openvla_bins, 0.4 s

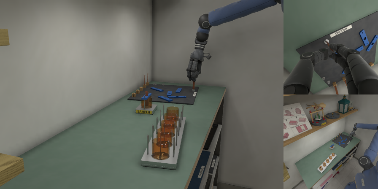R 319 -102 1690, -20 98 8, -64 -7 -77, 0, tips 0 -6 174, 15 4 177, -15 3 176. Base. Camera 415, 0 -97 -25

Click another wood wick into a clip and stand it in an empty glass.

128 134 130 128 128 128 1 128 128 128 128 128 128 128 128 128 128 128 128
